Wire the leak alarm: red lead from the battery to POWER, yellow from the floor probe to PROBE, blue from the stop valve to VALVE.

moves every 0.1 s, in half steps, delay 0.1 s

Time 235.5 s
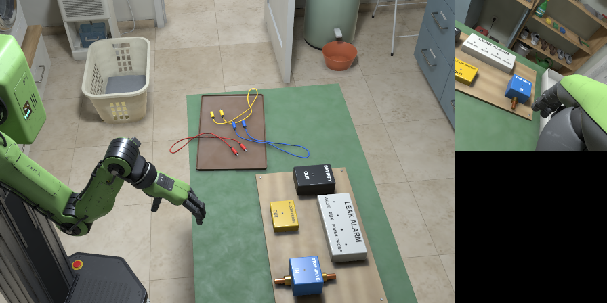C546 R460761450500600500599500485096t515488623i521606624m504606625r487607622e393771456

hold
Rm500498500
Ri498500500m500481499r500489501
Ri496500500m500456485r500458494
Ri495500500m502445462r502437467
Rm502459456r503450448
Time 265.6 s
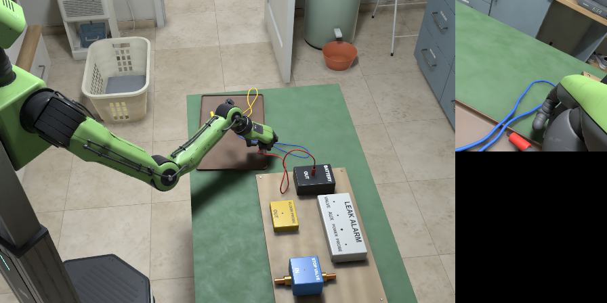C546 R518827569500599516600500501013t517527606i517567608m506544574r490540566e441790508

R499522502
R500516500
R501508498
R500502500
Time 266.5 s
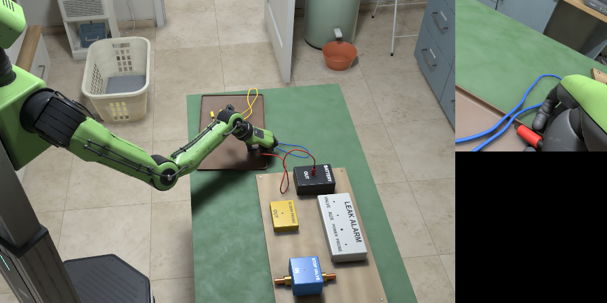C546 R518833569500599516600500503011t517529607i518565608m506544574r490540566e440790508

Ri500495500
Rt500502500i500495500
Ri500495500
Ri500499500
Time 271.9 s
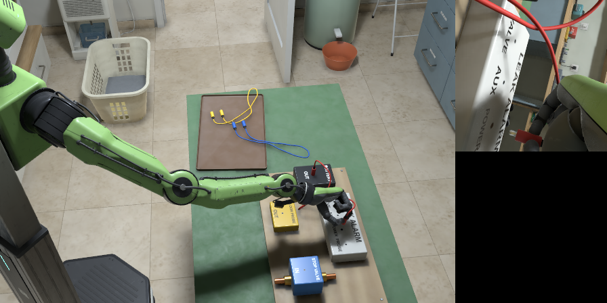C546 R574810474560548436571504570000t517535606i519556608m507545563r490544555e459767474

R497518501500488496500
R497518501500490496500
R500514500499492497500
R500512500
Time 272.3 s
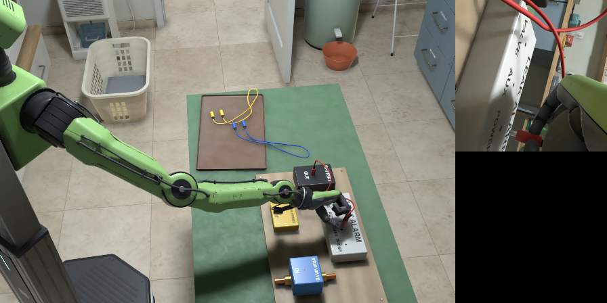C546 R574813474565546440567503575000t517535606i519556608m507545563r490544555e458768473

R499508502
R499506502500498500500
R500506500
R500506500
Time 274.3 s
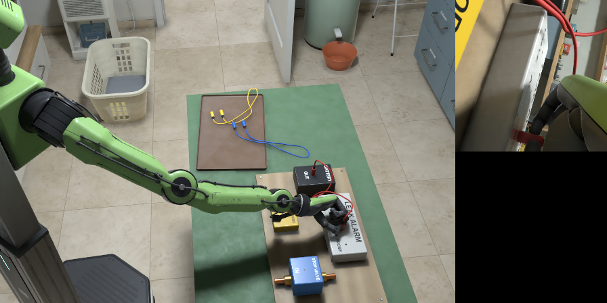C546 R574818475569545444563501578000t516536606i518556609m507545563r490544555e458769476

R500510496
R500502496499502504500
R500498496
R498494495499502502500
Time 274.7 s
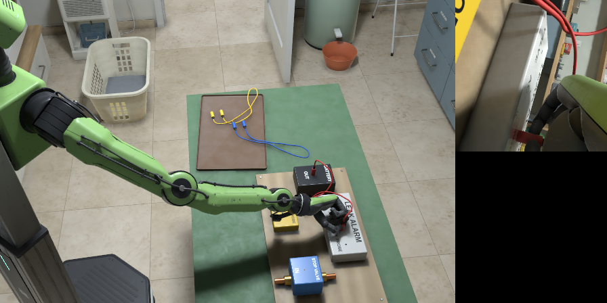C546 R574818475568545443563502577000t517536606i518556609m507545563r490544555e458770475

R497494497
hold
hold
Rt501511494i502488493
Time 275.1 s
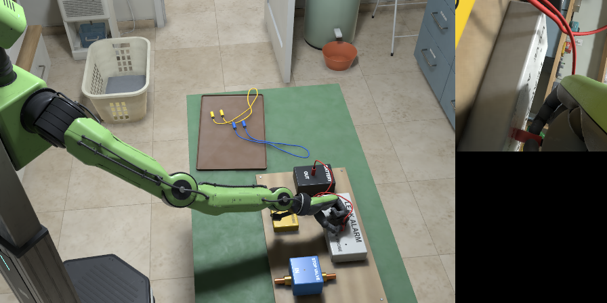C546 R574817475568546443564502577000t518536606i518556609m507545563r490544555e457770474

R498498499t499500500i500499500
R496502499t499498500i498501499
Rt499497500i495502498
Rt500496500i499503499
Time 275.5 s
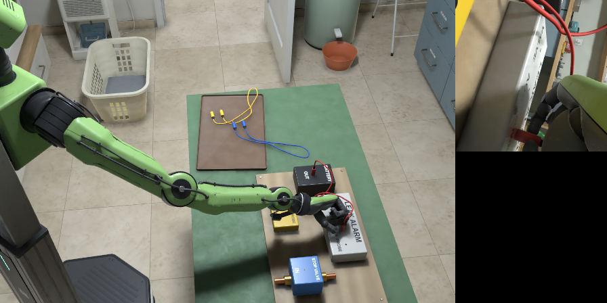C546 R573817475568546442564502577003t518534606i519558609m507545563r490544555e458769474

Rt500493500i499508499m500499503r500499503
Rt500496500m500499507r500497506
Ri499504499m500498507r500497506
R497494501m500500506r500498506
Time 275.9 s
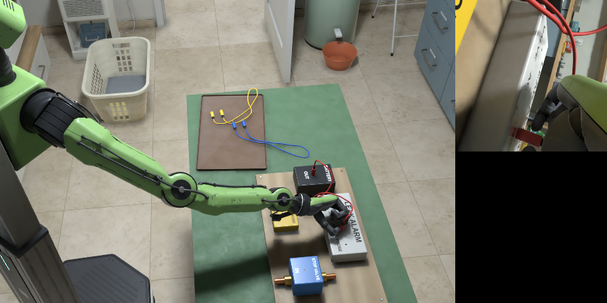C546 R573817474568546442564502577011t518528606i518566608m507544568r490541559e457770474

R491482507i500499500m500500505r500499505
R479468511
R461458511499502502500r500500502
R445456515499504502500
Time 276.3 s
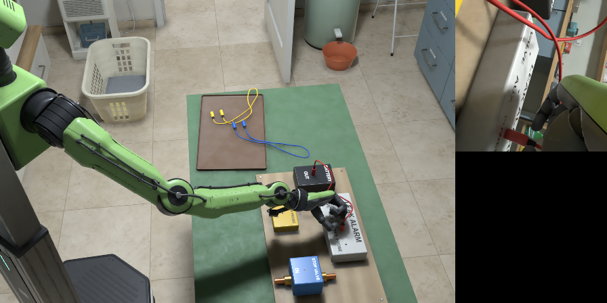C546 R570812476568546442564503577011t518529606i518565608m507543573r490540565e455770468

R430458526499506504500
R419460537501508503500
R413462545504508501500
R419464552506512500500
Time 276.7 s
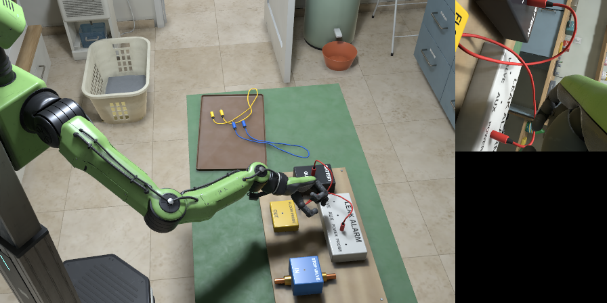C546 R554803482564547439567504574011t518529606i518565608m507543574r490540566e452761451

R437460557516518498500
R454462561525520497500
R467474567530518501500
R471488573533516504500
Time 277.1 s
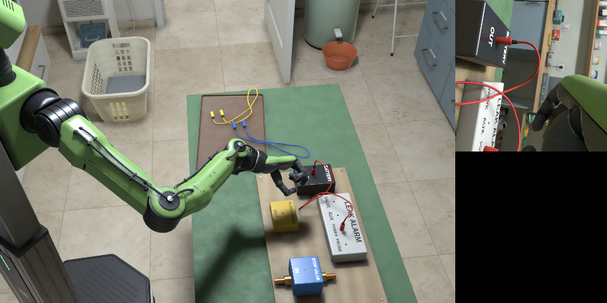C546 R541795495558555439576493565011t518529606i518565608m507543574r490540566e452758448

R467498579533512509500
R461502588532508511500
R457502593530504512500
R454498594527502513500
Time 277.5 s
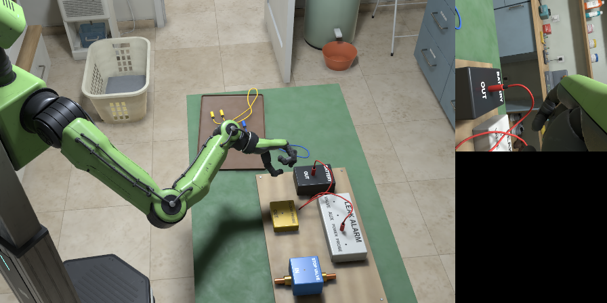C546 R533795514548572451581483556011t518529606i518565608m507543574r490540566e451771460

R453496591525500512500
R453494591525498512500
R451490590523496511500
R450484590523496513500
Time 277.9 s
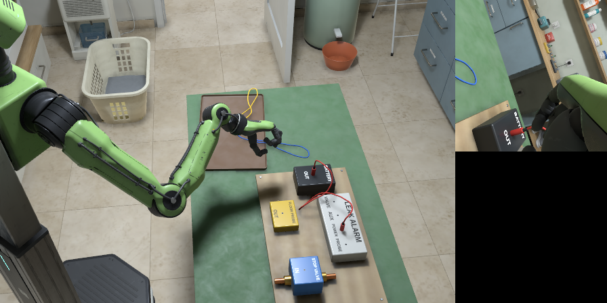C546 R522795534541585466583481552011t518529606i518565608m507543574r490540566e448782475

R448480589521494513500
R447478585522494511500
R451476575520494510500
R457478565518496509500
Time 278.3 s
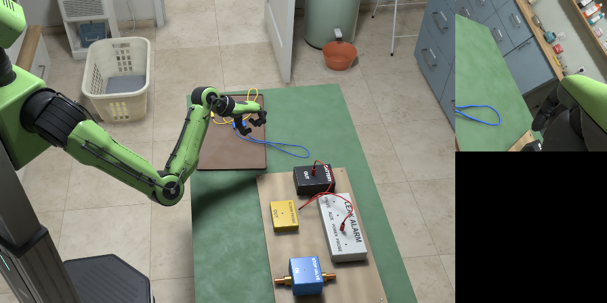C546 R511791553534592482583479552011t518529606i518565608m507543574r490540566e445788491

R463480554518498509500
R471484540514500508500
R485492522
R495498507
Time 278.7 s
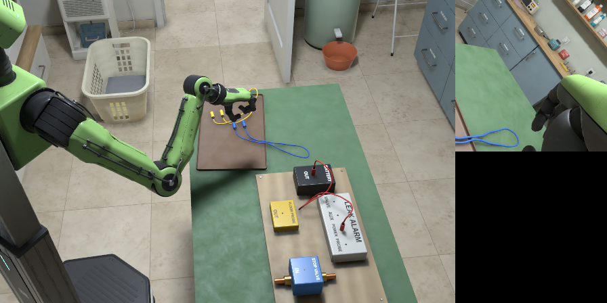C546 R504787564529595493583479551011t518529606i518565608m507543574r490540566e443789502

hold
hold
B498500497
B493500484
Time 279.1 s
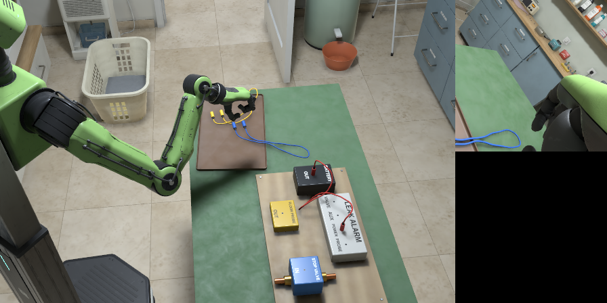C546 R503787564529595493583479551011t518529606i518565608m507543574r490540566e442789502

B485500466
R498498493 B479501453
B477501452
B481501462
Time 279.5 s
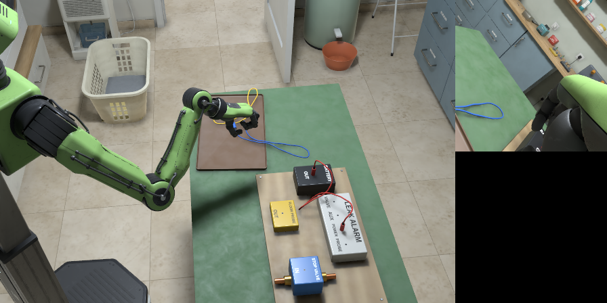C546 R505787541528595490588479542011t518529606i518565608m507543574r490540566e438789489

B490500480
R502502509500500500500
hold
R503502503
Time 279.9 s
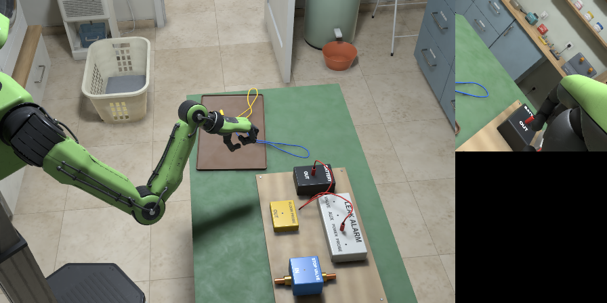C546 R504787530528595489590478537011t518529606i518565608m507543574r490540566e433790478

hold
hold
hold
hold
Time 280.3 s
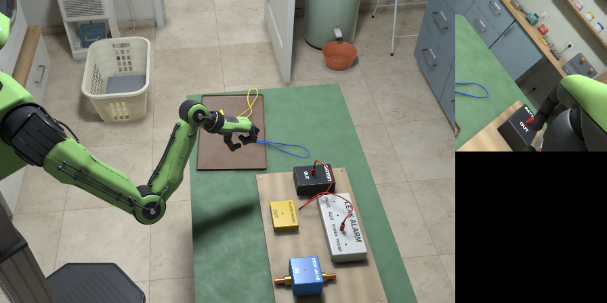C546 R504787530528595489590478537011t518529606i518565608m507543574r490540566e433789478

R493506521505498503500
R485512542511496506500
R479518561514496511500
R475522576517496514500
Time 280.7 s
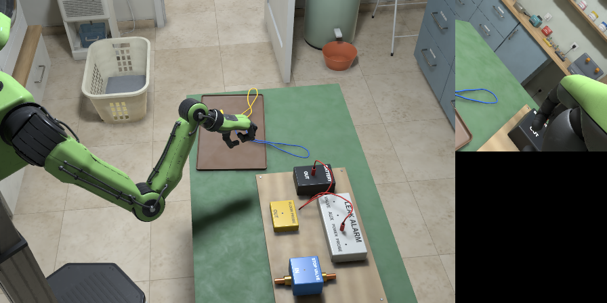C546 R502789536524597494590479537011t518529606i518565608m507543574r490540566e432790482

R473528588521496515500
R470530592523498515500
R469532594525498518500
R467534595523500517500
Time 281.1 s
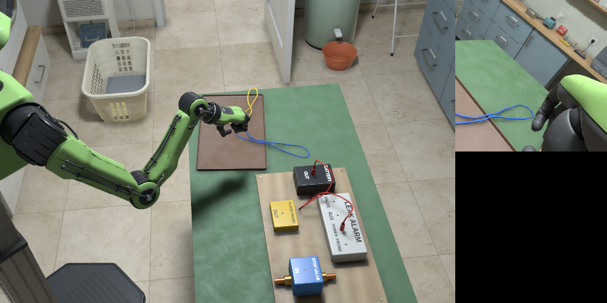C546 R495795555513599510592485537011t518529606i518565608m507543574r490540566e427793494

R467534595523500517500
R467536595523500517500
R467540595521500517500
R469542594519500514500
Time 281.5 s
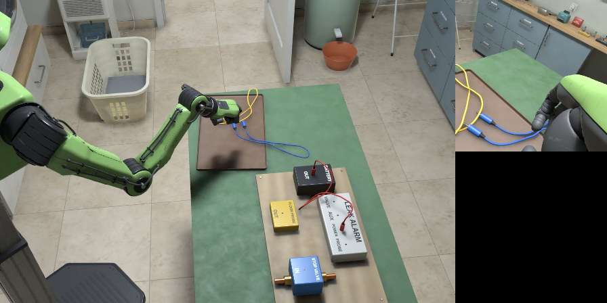C546 R488803577499596527593491535011t518529606i518565608m507543574r490540566e420793507

R469542594519500514500
R468546589517500514500
R472548584514500511500
R476548575512498509500
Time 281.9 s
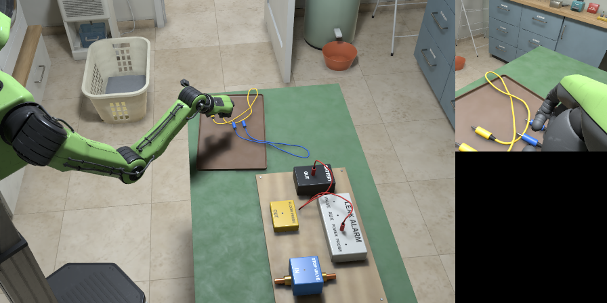C546 R481813597489591539594497534011t518529606i518565608m507543574r490540566e415791517

R479550561509498506500
R484548548507498506500
R489542532
R494536519
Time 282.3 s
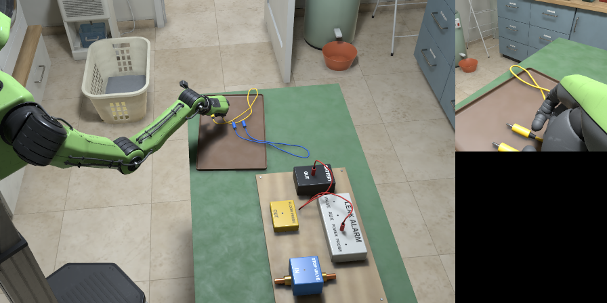C546 R476823610483588544594500535011t518529606i518565608m507543574r490540566e413788524

R498522508
hold
hold
R500500498500500500500
R498502500
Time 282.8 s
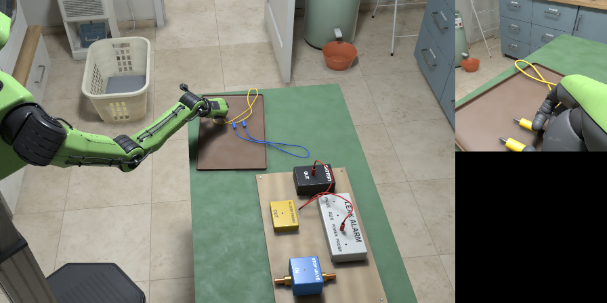C546 R476827612483588544593500536011t518529606i518565608m507543574r490540566e413787525

R495512505
R492522510500498500500
R492528510
R494530509
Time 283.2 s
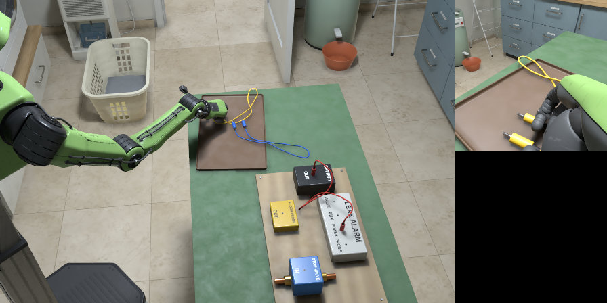C546 R474830613482588544593500537011t518529606i518565608m507543574r490540566e412786526

R497526505
R498518502500500500500
R500510500
hold
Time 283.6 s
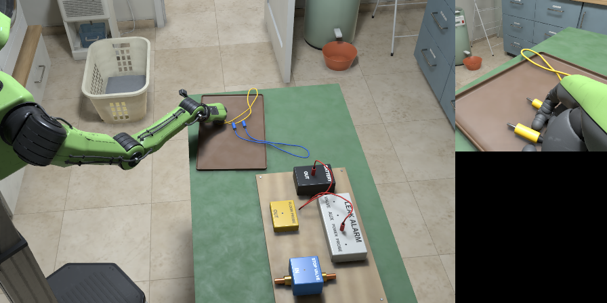C546 R474835614482588544593500537009t518530606i518565608m507543574r490540566e413786527

Rt499499501
hold
Rt499503500i500496500
Rt500504500i500495500
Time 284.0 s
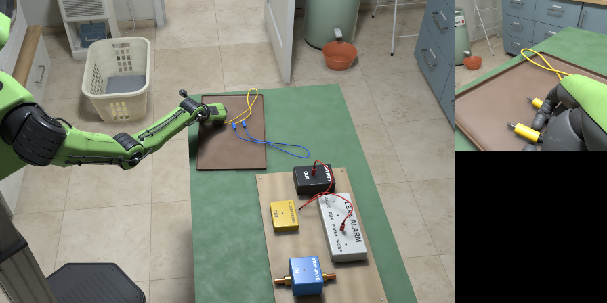C546 R474835614482588544593500537009t518530606i518565608m507543574r490540566e413786527

hold
Rt500503500i501495500
Ri501495500
Rt499502500
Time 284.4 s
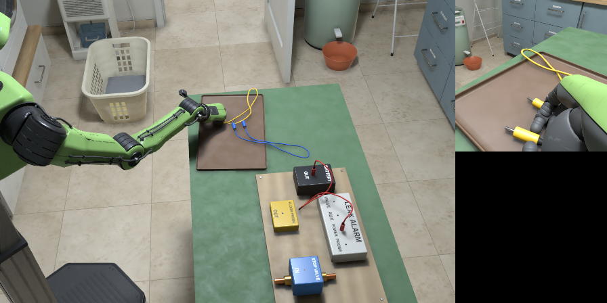C546 R474835614482588544593500537002t518534606i518559608m507543574r490540566e413786527

Rt500502498i501496498
Rt501512494i502488493m500500498r500500498
Rt502519489i503482488m500500497r500500497
Rt502521488i504481487m500500497
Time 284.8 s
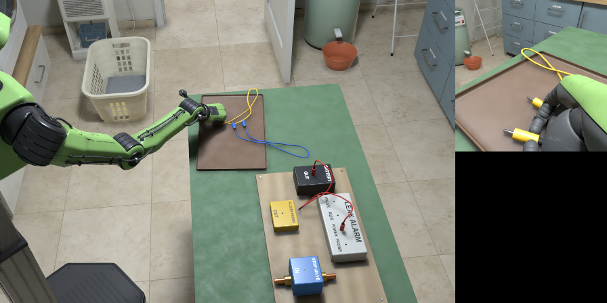C546 R474835614482588544593500537000t518535605i519557607m507543573r490540565e413786527

Rm500500497r500500497
Rm500500497r500500497
Rm500500497
Ri505480487m500500497r500501497
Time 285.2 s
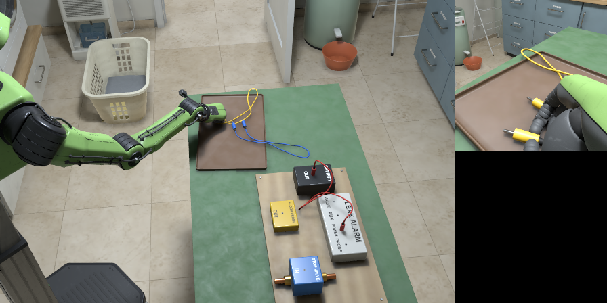C546 R474835614483588544593500537000t518536605i519557607m507543569r490540561e413786527

hold
Rt503521487m500500497r500501497
hold
hold
R500492498i505480486m500501498r500501499
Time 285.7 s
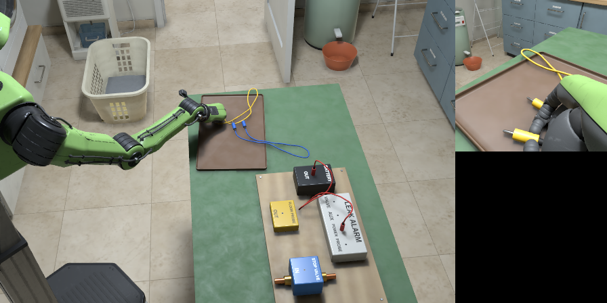C546 R474835614483588544593500537000t518536606i519557608m507543565r490541557e413786527

R501478494
R508460483500502498500t503520488i505481487r500501499
R513450470498502498500t502516491i503484490m500501499r500501499
R520444453493500492500t501511494i502488493m500501498r500501498
